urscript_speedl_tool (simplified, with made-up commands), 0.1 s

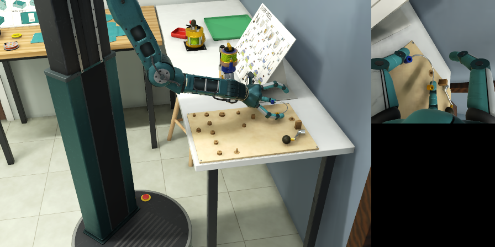R 333 823 1304, 95 31 8, 23 -48 -85, 96, tips 0 -63 152, 41 24 152, -51 30 152. Base. Camera 883, -2 57 82, 100 3 0

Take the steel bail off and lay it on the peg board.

speedl(in_tool([-0.024, -0.012, 0.010, 0.00, 0.00, 0.00]), a=5)
rq_move(115)
set_thumb([0.000, 0.000, 0.000])
set_index([0.000, 0.000, 0.000])
set_middle([0.000, 0.000, 0.000])
set_base([0.000, 0.000, 0.00])
